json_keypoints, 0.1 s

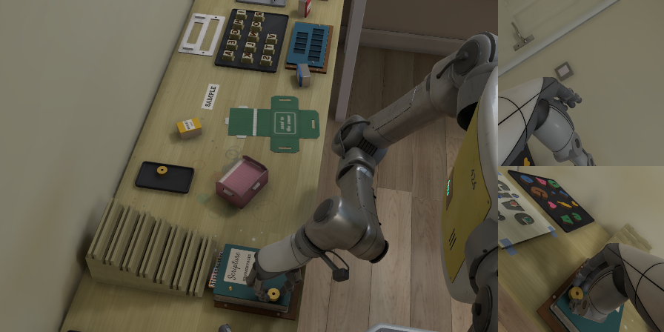R 407 32 55, 0 0 -100, 96 27 0, 20, tips 16 32 134, 26 68 136, 7 68 135, -11 46 60. L 486 332 371, 79 -60 12, -61 -79 -2, 104, tips 9 10 133, 25 -112 135, 6 -113 135, -11 -113 131. Base. Camera 360 665 1176, 10 -64 -76, -98 -17 1
{"right": {"points": [406.9, 31.8, 175.1, 387.9, 27.0, 55.0, 426.2, 37.6, 55.1], "thumb": [15.5, 31.9, 134.0], "index": [25.9, 67.6, 135.6], "middle": [7.3, 68.3, 134.6], "ring": [-10.7, 46.3, 59.9]}, "left": {"points": [391.2, 404.5, 355.9, 448.2, 282.9, 369.8, 523.2, 381.2, 371.7], "thumb": [8.8, 9.9, 133.1], "index": [24.9, -112.5, 134.8], "middle": [6.5, -112.5, 135.3], "ring": [-11.4, -113.2, 131.3]}, "base": [0.0, 0.0, 0.000]}

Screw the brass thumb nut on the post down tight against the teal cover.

{"right": {"points": [407.6, 31.1, 178.4, 391.2, 18.4, 58.4, 423.8, 44.4, 58.4], "thumb": [15.5, 30.5, 133.5], "index": [26.0, 69.6, 135.6], "middle": [7.3, 70.4, 134.7], "ring": [-10.7, 45.5, 60.4]}, "left": {"points": [391.4, 403.8, 356.0, 448.4, 282.2, 369.8, 523.5, 380.5, 371.9]}, "base": [-0.2, 0.0, 0.000]}
